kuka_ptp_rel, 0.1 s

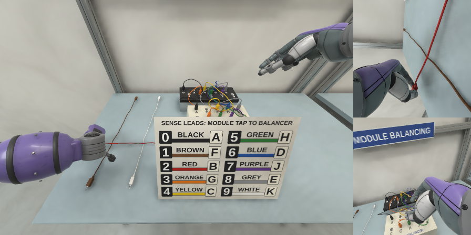R joints 125 82 -78 129 -104 66 -85, 470 -236 372, 31 57 -76, 88 -48 0, 16, tips 15 25 124, 15 68 125, 6 44 74, -10 40 66. L joints 83 65 -99 116 5 -86 54, 454 394 41, 2 76 -65, -100 3 0, 1, tips 15 -34 124, 16 -57 125, 6 -44 64, -10 -42 56. Torso joints 471. Base. Head 0 46. Camera 148 0 511, 70 0 -72, 0 -100 0

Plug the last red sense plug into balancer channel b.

R: PTP_REL {A1 -0.24, A2 -0.51, A3 0.05, A4 -0.08, A5 0.23, A6 -0.45, A7 -0.40}
L: PTP_REL {A1 1.20, A2 1.64, A3 1.82, A4 2.87, A5 2.03, A6 0.94, A7 -0.41}
L: GRIP(0.0)
